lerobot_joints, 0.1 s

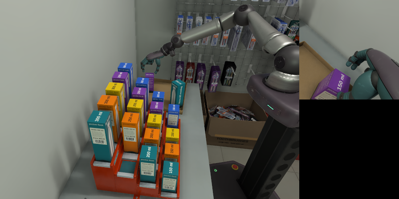R joints 87 75 57 75 -34 18 -38, 523 -475 148, 20 -4 -98, 96 -18 21, 60, tips 15 9 124, 24 84 125, 6 85 125, -10 40 66, -21 40 59. Torso joints 799. Base. Camera 731 596 721, -16 -80 -59, -98 18 1
{"j1.pos": 86.9, "j2.pos": 75.3, "j3.pos": 56.9, "j4.pos": 74.6, "j5.pos": -33.6, "j6.pos": 17.9, "j7.pos": -37.9, "grip.pos": 63, "thumb_x.pos": 15.4, "thumb_y.pos": 9.0, "thumb_z.pos": 124.5, "index_x.pos": 23.9, "index_y.pos": 84.4, "index_z.pos": 125.1, "middle_x.pos": 6.4, "middle_y.pos": 84.5, "middle_z.pos": 125.2, "ring_x.pos": -9.8, "ring_y.pos": 40.0, "ring_z.pos": 65.8, "little_x.pos": -21.0, "little_y.pos": 39.5, "little_z.pos": 59.1, "t1.pos": 798.9, "forward.pos": 0.0, "left.pos": 0.0, "turn_left.pos": 0.0}

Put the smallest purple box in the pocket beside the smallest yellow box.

{"j1.pos": 87.1, "j2.pos": 76.0, "j3.pos": 57.4, "j4.pos": 74.2, "j5.pos": -33.8, "j6.pos": 18.1, "j7.pos": -38.6, "grip.pos": 63, "thumb_x.pos": 15.4, "thumb_y.pos": 9.3, "thumb_z.pos": 124.5, "index_x.pos": 23.9, "index_y.pos": 84.4, "index_z.pos": 125.0, "middle_x.pos": 6.4, "middle_y.pos": 85.2, "middle_z.pos": 125.2, "ring_x.pos": -9.8, "ring_y.pos": 39.9, "ring_z.pos": 65.7, "little_x.pos": -20.7, "little_y.pos": 39.6, "little_z.pos": 59.2, "t1.pos": 798.9, "forward.pos": 0.1, "left.pos": 0.1, "turn_left.pos": 0.0}
